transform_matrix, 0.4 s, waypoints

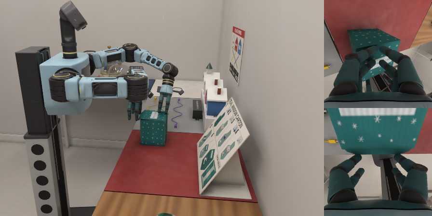R 335 62 940, -5 1 -100, -18 -98 0, 69, tips 19 -43 131, 19 42 131, -19 42 131, -19 -42 131. L 480 59 961, -20 -47 -86, -9 -86 50, 3, tips 19 11 131, 19 -8 130, -19 -13 132, -19 10 131. Base. Camera 358 -1272 1466, 8 94 -34, 100 -8 2
right matrix: 0.982 -0.182 -0.046 0.335 -0.182 -0.983 0.008 0.062 -0.047 0.000 -0.999 0.940; gripper: 0.069; thumb: 0.019 -0.043 0.131; index: 0.019 0.042 0.131; middle: -0.019 0.042 0.131; ring: -0.019 -0.042 0.131
left matrix: 0.975 -0.089 -0.203 0.480 -0.177 -0.863 -0.472 0.059 -0.133 0.496 -0.858 0.961; gripper: 0.003; thumb: 0.019 0.011 0.131; index: 0.019 -0.008 0.130; middle: -0.019 -0.013 0.132; ring: -0.019 0.010 0.131
base: 0.000 0.000 0.000

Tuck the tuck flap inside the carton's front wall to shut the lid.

right matrix: 0.980 -0.182 0.079 0.342 -0.181 -0.983 -0.016 0.061 0.080 0.002 -0.997 0.943; gripper: 0.068; middle: -0.019 0.043 0.131
left matrix: 0.947 -0.021 -0.320 0.482 -0.171 -0.877 -0.448 0.058 -0.272 0.479 -0.834 0.962; gripper: 0.011; thumb: 0.019 0.010 0.131; index: 0.019 -0.016 0.133; middle: -0.019 -0.011 0.131; ring: -0.019 0.010 0.130
